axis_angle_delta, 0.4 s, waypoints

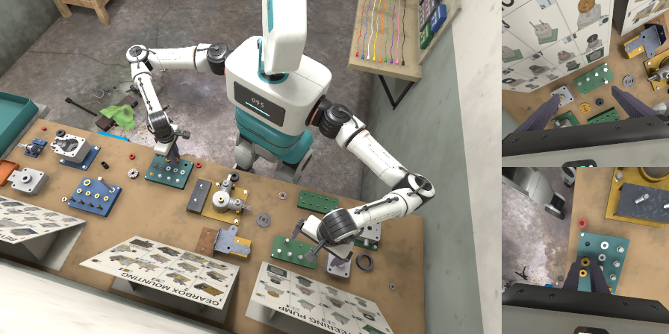R 374 -254 54, 1 0 -100, 94 35 1, 20. L 400 400 213, 0 0 -100, -1 -100 0, 128. Base. Camera 674 333 1090, -39 -26 -88, -58 81 2

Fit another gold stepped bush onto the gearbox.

right position: 0.1 2.9 6.6; rotation: -0.70 0.70 -0.12 0.8; gripper: 0.0
left position: 0.0 0.1 0.0; rotation: 0.05 -0.02 1.00 0.5
base: 0.0 0.0 0.0
